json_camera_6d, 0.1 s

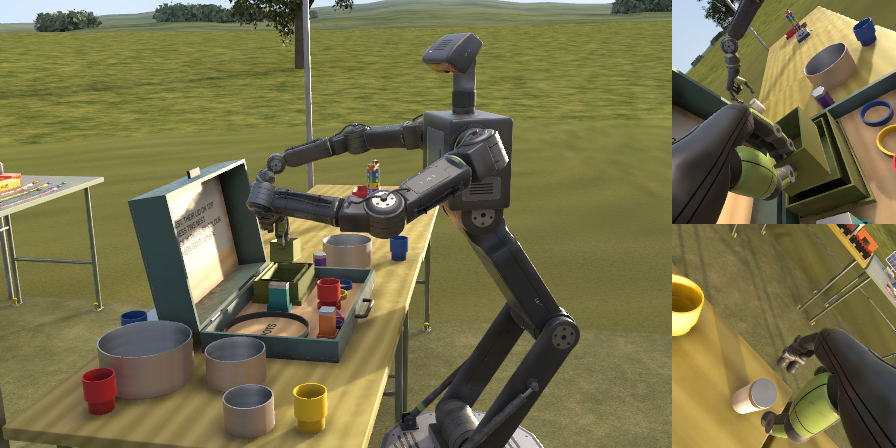R -305 -11 2369, 1 97 24, -100 3 -5, 53, tips 15 12 124, 23 80 125, 7 81 125, -10 41 66, -21 40 59. L -143 51 1803, 4 85 52, -6 52 -85, 0, tips 15 -39 123, 24 -53 125, 7 -53 125, -10 -42 56, -22 -41 51. Base. Camera 668, -2 -97 -24
{"right": {"position": [-0.305, -0.011, 2.369], "rotation": [0.058, 0.242, -0.969, -0.998, 0.027, -0.053], "gripper": 0.053, "thumb": [0.015, 0.012, 0.124], "index": [0.023, 0.080, 0.125], "middle": [0.007, 0.081, 0.125], "ring": [-0.010, 0.041, 0.066], "little": [-0.021, 0.040, 0.059]}, "left": {"position": [-0.143, 0.051, 1.803], "rotation": [0.997, -0.002, -0.075, -0.063, 0.522, -0.851], "gripper": 0.000, "thumb": [0.015, -0.039, 0.123], "index": [0.024, -0.053, 0.125], "middle": [0.007, -0.053, 0.125], "ring": [-0.010, -0.042, 0.056], "little": [-0.022, -0.041, 0.051]}, "base": [0.000, 0.000, 0.000]}

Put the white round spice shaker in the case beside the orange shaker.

{"right": {"position": [-0.304, -0.003, 2.371], "rotation": [0.060, 0.245, -0.968, -0.998, 0.026, -0.055], "gripper": 0.053, "thumb": [0.015, 0.012, 0.124], "index": [0.023, 0.080, 0.125], "middle": [0.007, 0.081, 0.125], "ring": [-0.010, 0.041, 0.066], "little": [-0.022, 0.040, 0.059]}, "left": {"position": [-0.155, 0.060, 1.845], "rotation": [0.984, 0.030, -0.174, -0.164, 0.521, -0.838], "gripper": 0.000, "thumb": [0.017, -0.052, 0.118], "index": [0.022, -0.046, 0.122], "middle": [0.005, -0.045, 0.122], "ring": [-0.011, -0.042, 0.056], "little": [-0.022, -0.041, 0.051]}, "base": [0.000, 0.000, 0.000]}
